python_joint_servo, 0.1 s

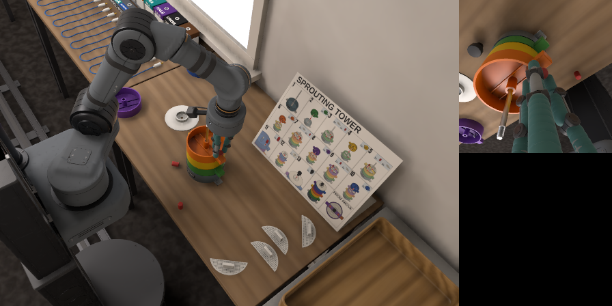R joints -45 85 21 104 -13 69 -62, 439 -84 166, 1 10 -99, 0 -99 -10, 20. Torso joints 713. Base. Camera -21 -618 1092, 41 44 -80, 79 -61 8
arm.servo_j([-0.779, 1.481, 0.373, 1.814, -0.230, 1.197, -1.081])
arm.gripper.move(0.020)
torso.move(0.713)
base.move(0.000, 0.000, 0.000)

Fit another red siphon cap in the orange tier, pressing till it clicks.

arm.servo_j([-0.812, 1.472, 0.370, 1.825, -0.249, 1.172, -1.017])
arm.gripper.move(0.017)
